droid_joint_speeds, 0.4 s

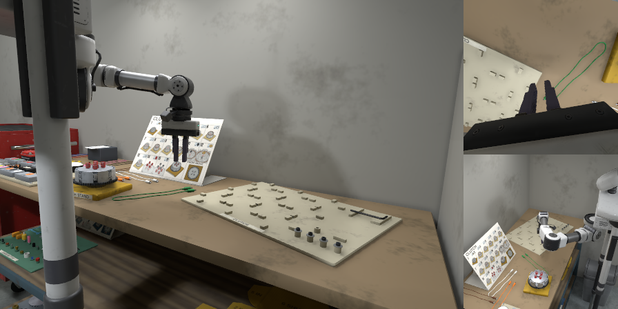R joints -57 100 89 131 82 84 -91, 594 -54 147, 0 0 -100, -31 95 0, 17. Torso joints 680. Base. Camera -174 -592 299, 90 42 -14, 43 -90 4

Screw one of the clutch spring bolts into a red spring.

[0.71, 0.04, 0.04, -0.12, -0.02, -0.02, -0.77, 0.85, 0.001, 0.000, 0.000, 0.000]
